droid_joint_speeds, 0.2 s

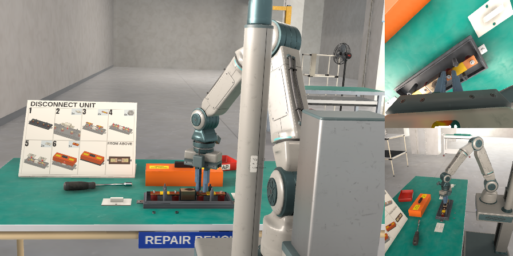R joints -1 21 26 120 -13 42 -113, 441 166 899, -1 0 -100, -52 -86 0, 13. Torso joints 468. Base. Camera -860 358 1339, 98 -12 -18, -11 -99 4

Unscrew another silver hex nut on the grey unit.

[-0.17, -0.05, -0.23, 0.02, 0.14, -0.03, 0.87, 0.78, 0.000, 0.000, 0.000, 0.00]
